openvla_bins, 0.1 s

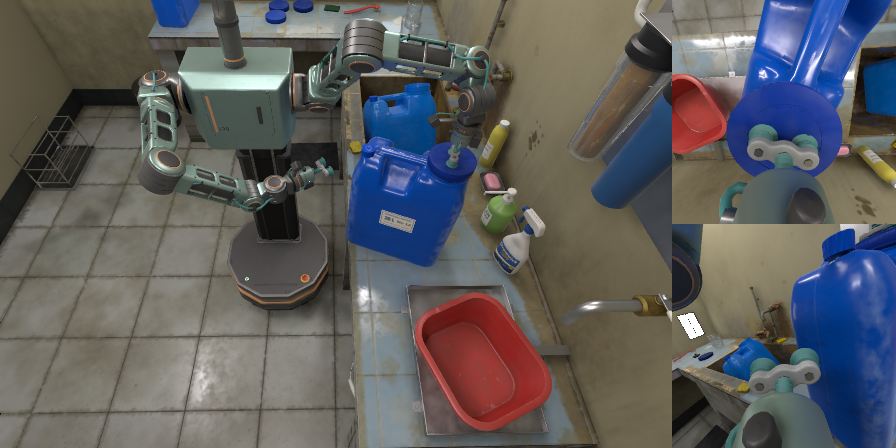R -28 -187 1215, 84 -43 33, 54 69 -49, 40. L 326 -183 1045, -5 60 80, 28 -76 59, 0. Camera 2039, 2 -58 -81

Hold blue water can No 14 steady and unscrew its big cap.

128 128 128 128 128 128 255 126 126 130 129 136 138 0
